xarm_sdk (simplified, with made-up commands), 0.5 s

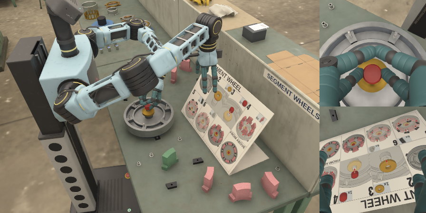R 556 -122 302, 0 0 -100, 0 100 0, 112, tips 19 -66 131, 19 66 131, -19 66 131, -19 -66 131. L 314 -13 122, -51 -48 -71, -69 72 0, 0, tips 19 8 126, 19 -3 125, -19 -19 131, -19 18 130. Base. Camera 332 -962 919, 4 76 -65, 99 -11 -7
right.set_servo_cartesian([556.4, -121.7, 301.9, -180.0, -0.1, 179.9])
right.set_gripper_position(850)
right.move_thumb(18.6, -65.8, 131.2)
right.move_index(18.6, 65.7, 131.2)
right.move_middle(-18.6, 65.7, 131.2)
right.move_ring(-18.6, -65.7, 131.2)
left.set_servo_cartesian([314.2, -12.5, 122.3, 180.0, -44.5, -136.2])
left.set_gripper_position(0)
left.move_thumb(18.5, 8.2, 126.4)
left.move_index(18.6, -2.7, 124.7)
left.move_middle(-18.6, -19.1, 130.6)
left.move_ring(-18.6, 18.3, 130.3)
base.move(0.0, 0.0, 0.0)

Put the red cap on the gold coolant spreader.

right.set_servo_cartesian([556.3, -121.9, 301.9, -180.0, -0.2, 179.9])
left.set_servo_cartesian([314.3, -12.9, 108.6, 180.1, -44.4, -136.3])
left.set_gripper_position(34)
left.move_thumb(18.5, 9.2, 126.9)
left.move_index(18.6, -3.4, 124.5)
left.move_middle(-18.6, -3.9, 124.9)
left.move_ring(-18.6, 3.6, 124.6)
base.move(0.0, -0.2, 0.0)
